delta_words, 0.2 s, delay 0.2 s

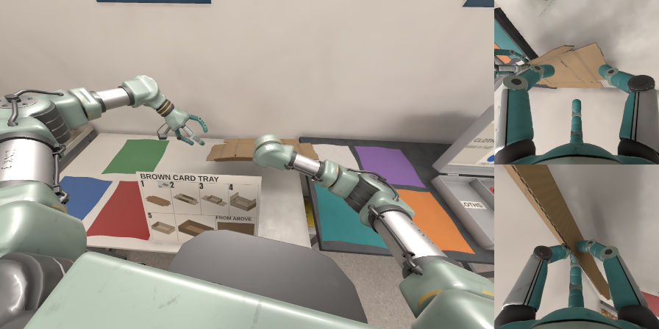R 67 526 473, 2 80 60, -83 34 -43, 0, tips 0 -7 146, 7 5 146, -6 1 146. L -202 461 527, 53 85 0, -85 53 0, 76, tips 0 46 147, 40 -23 147, -40 -23 147. Base. Head 12 50. Camera 1504, 0 77 64, 100 0 0

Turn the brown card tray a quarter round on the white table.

R right 56 up 12 near 10 tipaway 4 ccw 7 open 36t500525482i469477471m531484471 L right 8 down 4 near 1 open 1t500501499i500500500m500500500 B500500500 E500500
